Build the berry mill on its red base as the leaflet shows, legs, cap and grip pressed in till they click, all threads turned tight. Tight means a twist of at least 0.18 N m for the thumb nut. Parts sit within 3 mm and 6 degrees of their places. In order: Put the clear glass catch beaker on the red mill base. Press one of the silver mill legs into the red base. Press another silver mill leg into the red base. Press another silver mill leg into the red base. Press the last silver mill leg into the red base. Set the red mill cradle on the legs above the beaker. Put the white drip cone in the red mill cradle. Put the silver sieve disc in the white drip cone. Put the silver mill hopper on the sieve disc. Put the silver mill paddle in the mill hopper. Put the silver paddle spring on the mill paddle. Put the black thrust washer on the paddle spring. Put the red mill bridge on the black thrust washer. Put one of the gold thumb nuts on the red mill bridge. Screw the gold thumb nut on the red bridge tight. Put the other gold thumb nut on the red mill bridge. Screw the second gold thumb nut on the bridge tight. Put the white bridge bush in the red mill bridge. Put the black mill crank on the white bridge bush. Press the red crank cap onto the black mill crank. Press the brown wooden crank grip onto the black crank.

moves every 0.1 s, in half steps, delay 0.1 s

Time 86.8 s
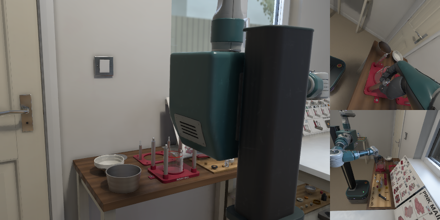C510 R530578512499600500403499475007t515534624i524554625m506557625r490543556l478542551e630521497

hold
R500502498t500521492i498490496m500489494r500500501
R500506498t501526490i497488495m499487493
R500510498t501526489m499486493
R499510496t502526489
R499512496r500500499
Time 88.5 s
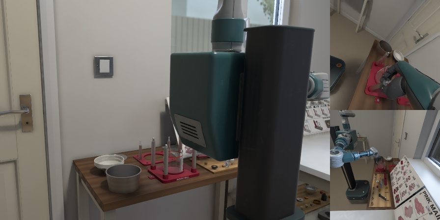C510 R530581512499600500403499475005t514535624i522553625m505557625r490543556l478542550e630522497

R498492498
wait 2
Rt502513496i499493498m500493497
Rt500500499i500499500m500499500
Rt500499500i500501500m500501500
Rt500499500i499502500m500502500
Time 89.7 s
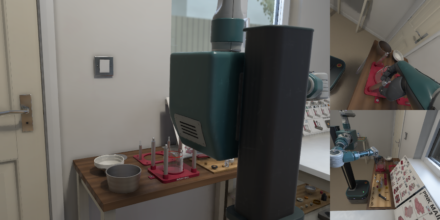C510 R530580512499600500403499475021t514528624i522562626m505564625r490542558l478541552e630522497

Ri501502500r500500504l501499503
Rr500500504
Rt500501500r500500502l500500502
Rr500500502
hold
R500494498r500499502l500500502
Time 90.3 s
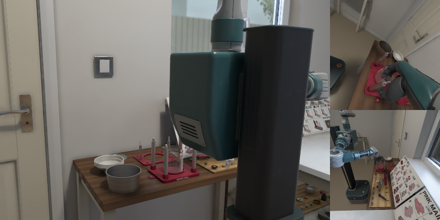C510 R530580512499600500403499475027t515526624i523567626m506567625r490541564l478540557e630522497

R500482498
R500470498
R499464496
R499470496l501499501
R497482496
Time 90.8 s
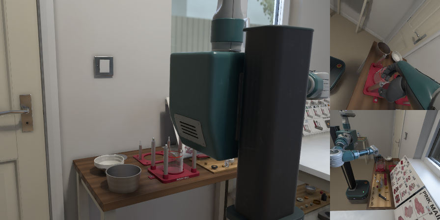C510 R530575512499600500403499475026t515526624i523567626m506567625r490540566l478540559e631521497

hold
hold
R500500498
R498498498500502500500t500501500i500499500m500499500
R492484503500512500500t500504499i500498499m500498499l500500499
R483470507500524500500t500501500i500499500m500499500
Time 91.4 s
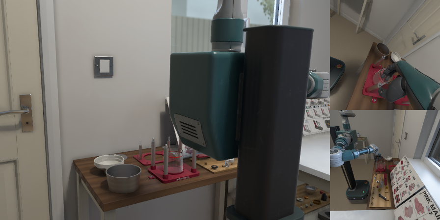C510 R530573512499600500403499476026t515526624i523567626m506567625r490540566l479539560e631520497

R477474510502534498500t500502500i500498500m500499500
R474490512502538498500t500505499i500497499m500497499r500500498l500501498
R474502514500540498500t500499500i501500500m500501500r500500501l500500501
R472506515500540500500r500500501l500500501e490500512
R472506515502540500500m500502501e486500514
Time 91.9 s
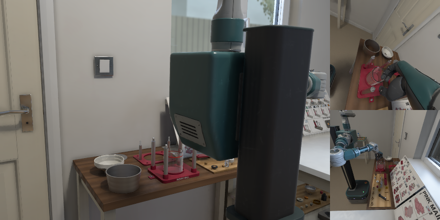C510 R525569515501600500400501503018t515531623i523564625m506564624r490540565l479539558e628521499

R472504513502540500500e482504517
R474506512500540498500e477510520
R474506512500542500500e475512520
R474506514500542500500e469508523
R474506514502540498500e466512526
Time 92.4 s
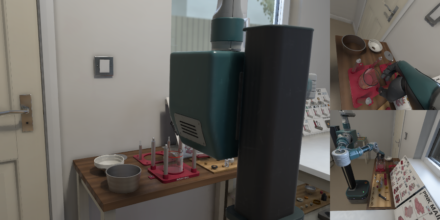C510 R518571520501600500407501538024t515527624i524566625m506566625r490540566l479539560e623522504

R474504514502540498500
R472504513500540498500
R472506515500542500500
R474506514502542500500
R474506514502540498500
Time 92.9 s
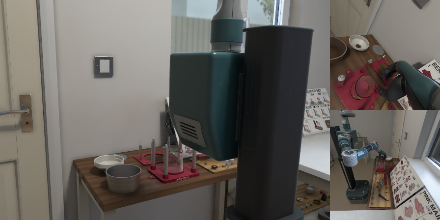C510 R512572524502600499426502568024t515527624i524566625m506566625r490540566l479539560e612526511

R474506512500540498500
R472506515500540498500
R474506514502540498500
R474506514502540498500
R474506512500540498500e442508517
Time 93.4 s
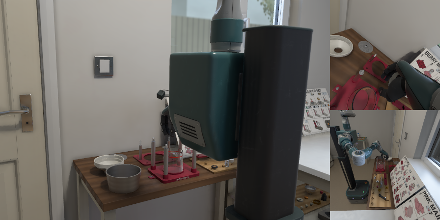C510 R505574528503600499455503589024t515527624i524566625m506566625r490540566l479539560e598530517

R474506512500540498500e440506516
R476504514502538498500
R483502509502524500500
R492500501500510500500
hold
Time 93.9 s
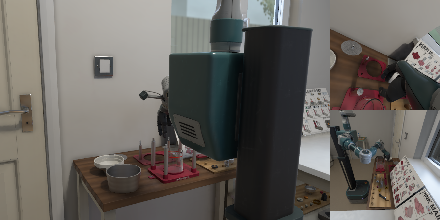C510 R499575532504600498485502599024t515527624i524566625m506566625r490540566l479539560e584532521

hold
hold
R488502504502516500500
R480504511502532498500
R472506515500540498500
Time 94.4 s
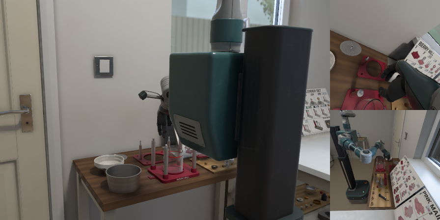C510 R499576532504600498489502599024t515527624i524566625m506566625r490540566l479539560e582533521

R472506515500540498500e442504503
R474506514500540498500e442488505
R474506514502540498500e442470507
R474506514502540498500e444462507
R474506514500540498500e440460504
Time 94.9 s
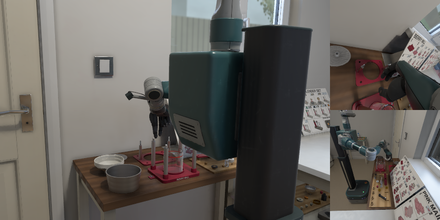C510 R492577537504600497524502597024t515527624i524566625m506566625r490540566l479539560e567532522

R474506512500540498500e443460501
R474504512500540500500e439462498
R474504514502540500500e438466494
R474506514500540498500e442464491
R474506514500540498500e439468487
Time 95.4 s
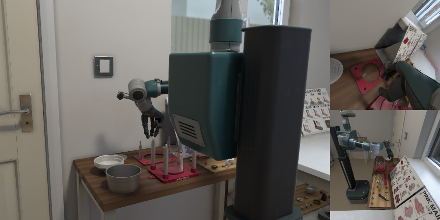C510 R486579541504600496556501583024t515527624i524566625m506566625r490540566l479539560e552522522

R474506514500540498500e439470483
R474504514502540498500e438482479
R474506514502540498500e435498476
R474506514500540498500
R476508514500540500500
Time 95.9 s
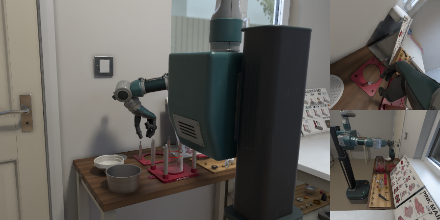C510 R479581545504600495581500558024t515527624i524566625m506566625r490540566l479539560e537516518

R479518509500534500500
R483524507502526500500
R490520504502516498500
hold
hold
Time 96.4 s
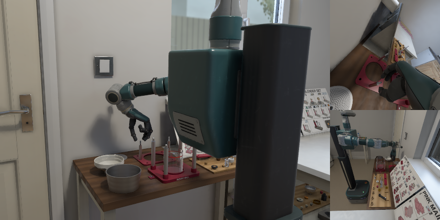C510 R474585548503600494594499534024t515527624i524566625m506566625r490540566l479539560e524521511

hold
hold
hold
hold
R502518500
R502536502502500502500
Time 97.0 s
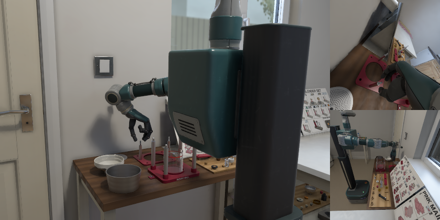C510 R474585549503600494594499534024t515527624i524566625m506566625r490540566l479539560e524522511

R502550500
R500548498
R499548496
R499546496
R501544496
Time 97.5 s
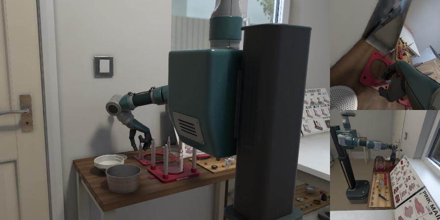C510 R475597549503600495594499534024t515527624i524566625m506566625r490540566l479539560e523528509

R501540496
R502524498
hold
hold
hold
hold
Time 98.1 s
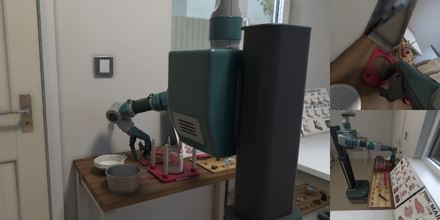C510 R475604549502600495594499534024t515527624i524566625m506566625r490540566l479539560e521533507

hold
hold
R501498496
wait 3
Rt500504501i499495500m500495500
hold
Rt500504500i500495500m500495500
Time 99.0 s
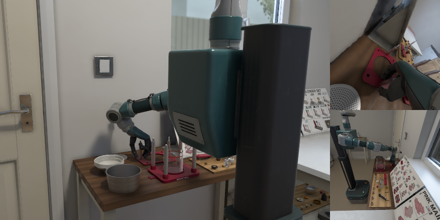C510 R475604549502600495594499534021t515529624i524564625m506564625r490540566l479539560e521532507

Rt500505500i500495500m500495500
Rt500505500i500495500m500495500
Ri500495500m500495500
Rt500505500i500495500m500495500
R502498498t500501500i500494500m500495500
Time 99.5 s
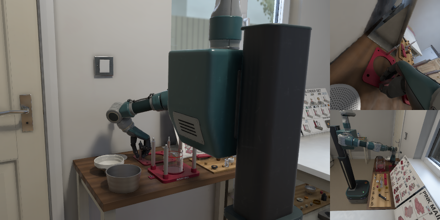C510 R475604549502600495594499534007t515534625i524557626m506556625r490540566l479539560e521532507

Ri500499500m500495500
Rt500507497i499497498m500498498r500500499l500500499
R499498496t501514495i498496497m500497497r500500497l501500497
hold
Rt501512497m500496498r500500497
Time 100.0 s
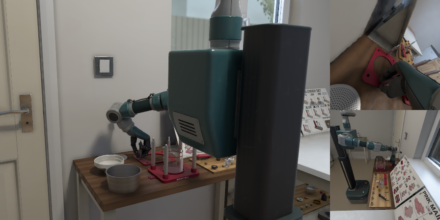C510 R475604549502600495594499534004t515536624i524555625m506555625r490540565l479539558e521532507

Ri499494498m500495498r500500497l501500497
R502498498t501510497
Rr500500497
R502488498r500500497l500500498
R502468498
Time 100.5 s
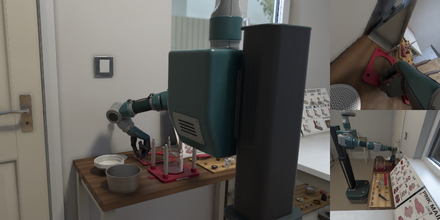C510 R475604549502600495594499534003t515537624i524555625m507555625r491540561l480539555e521532507

R499448496502500498500r500501497l500501498
R497438494503498493500e492466503
R497436494508498487500t501510497m499494497l500501499e475466494
R495438495512500476500t501511496i498493497m499493496r499501499l500501499
R495444493515500469500t501512496i498491497m499492496
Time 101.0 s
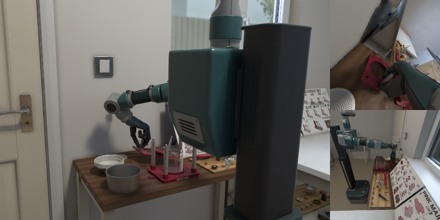C510 R475591549509600499594492535003t515538624i524556626m506555626r491541557l479540552e521526509

R495448493519500467500t502513496r499501499l500501499e429488449
R497442492519500469500r500501499e431472446
R497426492516500473500e437456447
R499408494511496482500
R505404493507490491500
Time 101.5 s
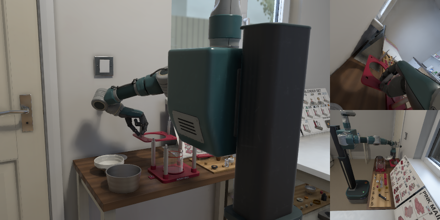C510 R474575549533594512588465531002t515538624i525555626m506554625r490542556l478541551e507518498

R517420491501482496500e530402524
R522440488500474498500e547412531
R524460484500466498500e556434536
R522470484500464500500e561452537
R522482484502462500500e558462531
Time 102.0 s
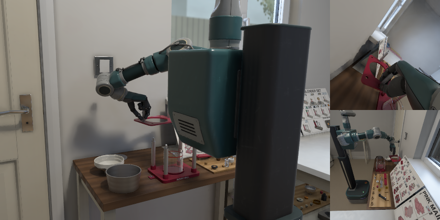C510 R478559547532593520579462549002t515538624i525555626m506554625r490542556l478541551e516496504

R522484486502464500500
R522488484500464500500
R522490484500464498500
R522492484502462498500
R522490486502464500500
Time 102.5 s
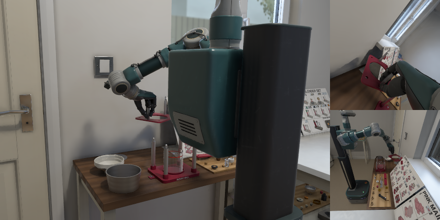C510 R484557544524593529559462571002t515538624i525555626m506554625r490542556l478541551e530486511

R522492486502464500500e550466508
R522492486500464500500e550468506
R522492484502462500500e552470506
R522492486502464500500e554474506
R524492486502464500500i497491496r500501499e556476505
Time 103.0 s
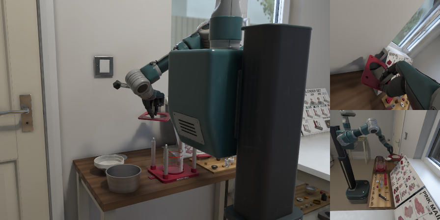C510 R489556542513593535533462587002t515538624i525555626m506554625r490542556l478541551e543478513

R522492486500464500500e559478505
R522492486502462500500e566488510
R522492486502462500500e575504514
R518492489502472500500e563512514
R509494493502486500500
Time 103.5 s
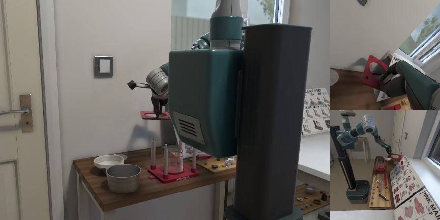C510 R495554539501593537504463593002t515538624i524555625m506554625r490543556l478541551e559474515

hold
hold
R499498496500500502500
hold
hold
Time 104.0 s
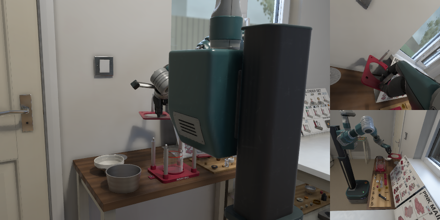C510 R495554539500593537501463593002t515538624i524555625m506554625r490543556l478541551e563475516

R507496495502486500500e533510507
R517494489502470500500e571522511
R526492488502464500500e597532511
R526490488502462502500e600536504
R522492488502462502500e603542500
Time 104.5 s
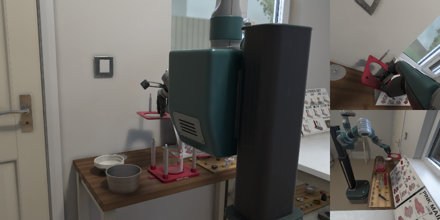C510 R499554538493593536483463591002t515538624i524555625m506554625r490543556l478541551e575479517

R520492487502462502500e602544494
R522492486502464500500e603550488
R522490488502464502500e600548478
R525492490502462502500e598540468
R522492488502462502500e596540465
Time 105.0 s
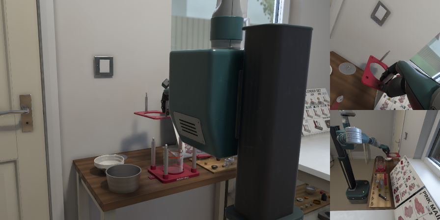C510 R504552535482593533455463581002t515538624i524555625m506554625r490543556l478541551e600490515

R522492488502462500500e587540460
R522494488500464500500e578538457
R523492490500464502500e576538454
R522492488500462502500e567534453
R522492488500462502500e561530454
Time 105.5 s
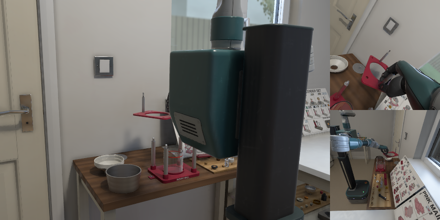C510 R510551533473593525431463562002t515538624i524555625m506554625r490543556l478541551e620498506

R522492488500462502500e550526458
R523492490502464502500e544524461
R523492490502464500500e531524469
R521494491502464500500e526522474
R521494491500462502500
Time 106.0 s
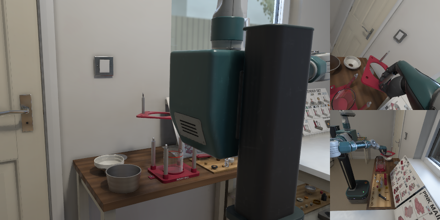C510 R515550530467593515414464537002t515538624i524555625m506554625r490543556l478541551e631504496

R521498491500462502500
R520498489500462502500
R518500487502462500500
R520500487500462500500
R520504487500462500500
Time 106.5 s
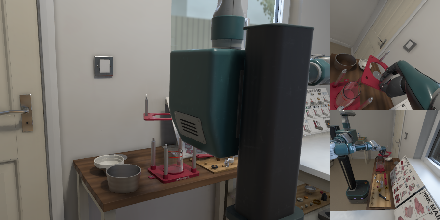C510 R521550528464593503407463507002t515538624i524555625m506554625r490543556l478541551e634507493

R520508489500462502500
R518516489500462502500
R518524489500462500500
R517540489500468500500
R513554490500474500500
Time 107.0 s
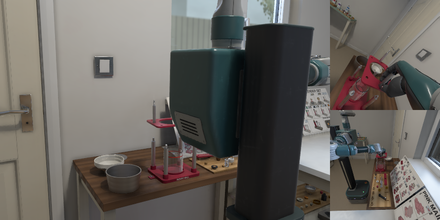C510 R526554525464593492410463477002t515538624i524555625m506554625r490543556l478541551e633508495

R507556493498484500500
R503544495
R500524498
hold
R499498496
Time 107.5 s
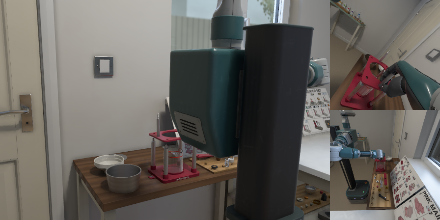C510 R527565525466593487412463469002t515538624i524555625m506554625r490543556l478541551e630510498

hold
hold
R499496496498500502500
hold
hold
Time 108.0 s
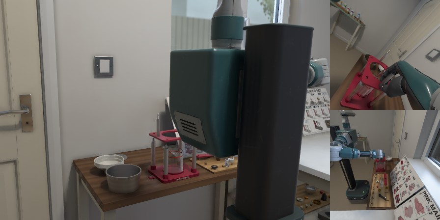C510 R527565524465593487412463469002t515538624i524555625m506554625r490543556l478541551e630510498

R500498498
hold
Rt501513496i497490496
hold
hold
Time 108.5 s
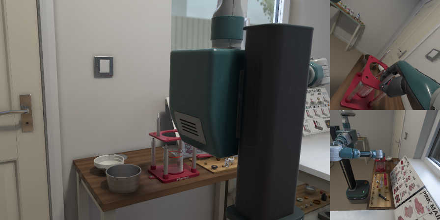C510 R527565524465593487412463469002t515538624i524555625m506554625r490543556l478541551e630510498

R497498496
hold
hold
hold
R500502498501500504500
R500510498501502506500
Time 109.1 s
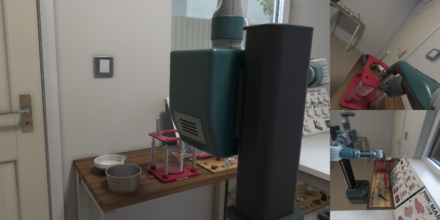C510 R527565524465593487412463469002t515538624i523555625m506554625r490543556l478541551e630510498

R500514500499502506500
R500512498499502506500
hold
R500502498
R500502498
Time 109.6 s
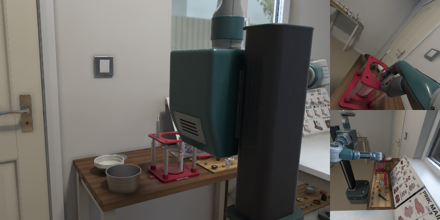C510 R527568525461591488414459470002t515538624i523555625m506554625r490543556l478541551e630511498

R499504496
R499506496
R499506496
R500506498500500500500
hold
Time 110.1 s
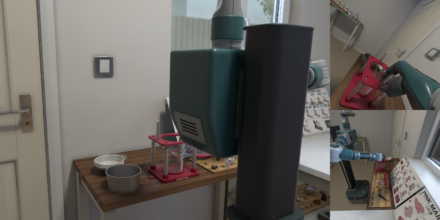C510 R527570525461591488414459470002t515538624i523555625m506554625r490543556l478541551e630512498

R497500496
R497498496500500500500
R499498496
hold
hold
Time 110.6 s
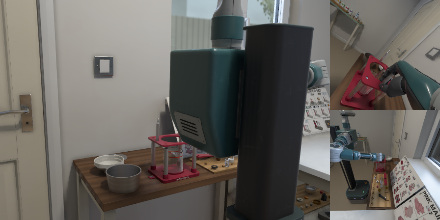C510 R527571525462592488413460470002t515538624i523555625m506554625r490543556l478541551e630512498

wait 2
R497500496500500500500
R497502496502500498500
R497504496
R497504496502500498500
R499504496
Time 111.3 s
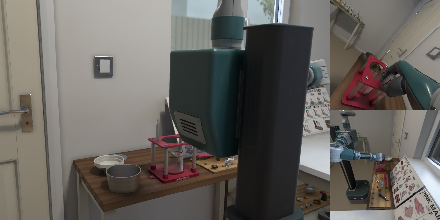C510 R527572525463592489413462470002t515538624i523555625m506554625r490543556l478541551e629512499

R499502496
R499500496500500500500
hold
hold
hold
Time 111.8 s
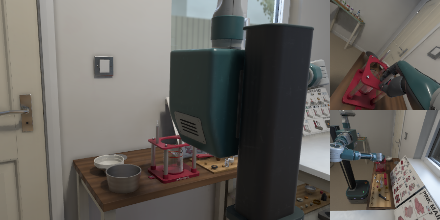C510 R527573525464593489412463470002t515538624i523555625m506554625r490543556l478541551e629512499

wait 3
R498500498502500498500t501506498i499495498m500497498
Rt500501500i500499500m500499500
R499498496500500500500t500499500i500501500m500501500
Rt500498500i500502500m500502500
Rt500498500i499502500m500503500
Rt500497500i499503500m500503500
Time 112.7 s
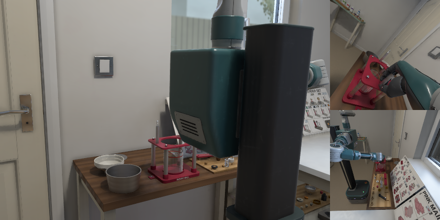C510 R527573525465593489412463470006t515536625i524557626m505555625r490543556l478541551e629512499

Rt500492500i500508500m500511500r500499504l500500502
R500500498t500491499i500509499m501512499r500499503l500499503
Rt500494500i500506500m501509500r500498507l501498506
Rt500498500i500502500m501502500r500499504
Rl500500503
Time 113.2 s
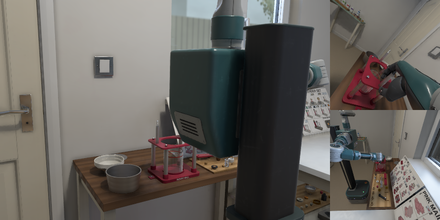C510 R527573525465593489412463470025t515527624i523566625m506568625r490542559l478540554e629512499

Rr500500502l500500503
Rl500500502
Rr500500502
Rr500500502l500500501
hold
R499488496
R499468496r500499501
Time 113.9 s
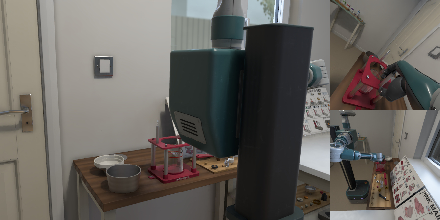C510 R527573525465593489412463470025t515527624i523566625m507567625r490541565l478539559e629512499

R497442496
R498422498
R500416498
R500418498
R497438496
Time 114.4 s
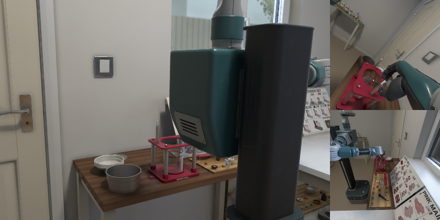C510 R527556525465593489412463470025t515527624i523566625m507567625r490540566l478539559e631510497

R497468496
hold
hold
hold
Rt500493502i501510501m500504501r500500501
Rt498473501i500526499m500516501r499502515l501499506
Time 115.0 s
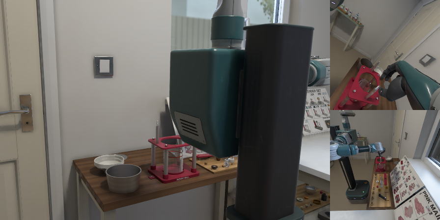C510 R527551525465593489412463470025t515527624i523566626m507567625r490540566l478539559e632509496

Rt498454494i499551489m499541496r497523541l499505529
Rt500448483i498548485m498555486r496568545l495539545
Rt501463482i497537482m497542485r497585524l487576526
Rt501479486m498522489r500569498l489577499
Rt501493493i499508494m499511492r501533488l497547483
